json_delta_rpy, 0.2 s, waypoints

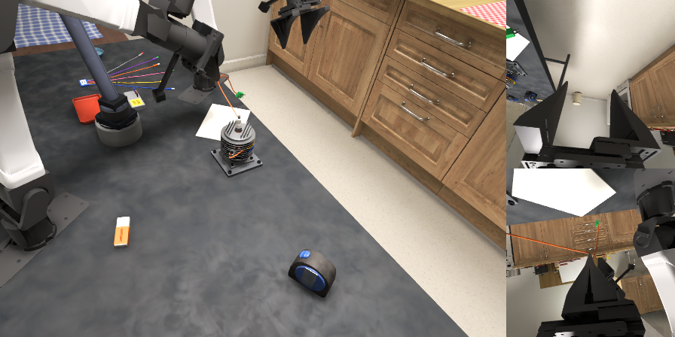R 174 160 129, 35 75 -56, -91 42 0, 0. L 278 426 146, 44 -27 -86, 53 84 1, 75. Camera 518 -475 533, -24 68 -69, 91 41 8

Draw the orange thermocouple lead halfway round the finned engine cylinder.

{"right": {"position": {"x": -14.3, "y": -22.5, "z": -2.7}, "rotation": {"roll": 0.0, "pitch": -0.6, "yaw": 0.2}}, "left": {"rotation": {"roll": 0.0, "pitch": 0.1, "yaw": 0.1}}}
